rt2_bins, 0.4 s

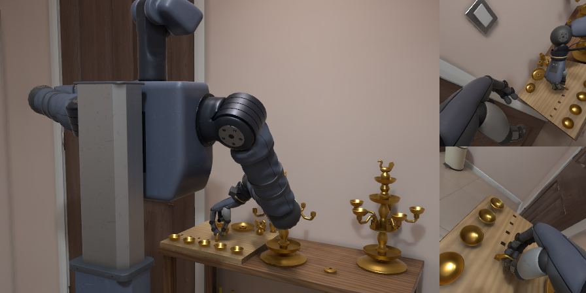R 499 43 48, -6 6 -100, 7 100 5, 3, tips 15 38 124, 23 56 125, 6 55 125, -10 41 57, -22 41 52. L 460 220 343, 0 0 -100, -86 50 0, 47, tips 15 -16 124, 24 -78 126, 7 -77 125, -10 -40 66, -22 -39 59. Base. Camera -876 -654 529, 89 45 -12, 45 -89 0

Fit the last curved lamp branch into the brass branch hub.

0 127 128 140 128 127 128 255 128 128 128 128 128 128 128 128 128 128 129 127 128 129 127 128 128 128 128 128 128 130 128 128 128 128 128 128 128 128 128 128 128 128 128 128 128 128 128 128
